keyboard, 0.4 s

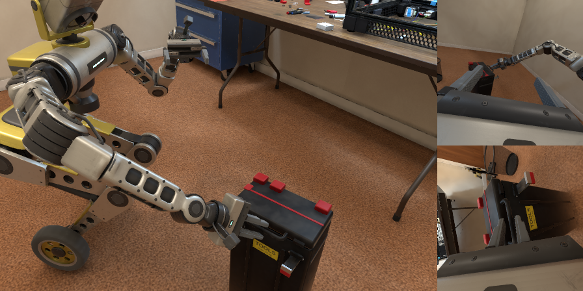R 106 615 540, 80 56 23, -39 77 -51, 22. L -95 357 996, 19 7 -98, -98 -4 -20, 110. Camera 1119, 0 56 83, 100 -1 0

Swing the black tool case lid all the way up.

R> d7 f6 w5
